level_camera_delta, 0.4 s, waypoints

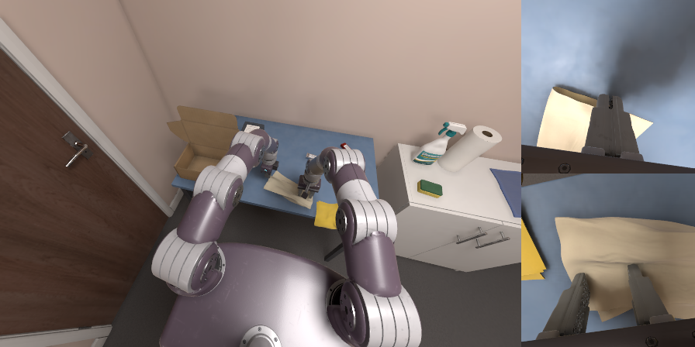R 220 863 469, 1 100 -1, -97 1 24, 44. L 37 840 568, 0 100 0, 33 -1 95, 2. Base. Camera 1678, 0 82 57, 100 0 0

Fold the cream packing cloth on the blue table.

R500501499500500500500 L496475486500500500501 B500500500
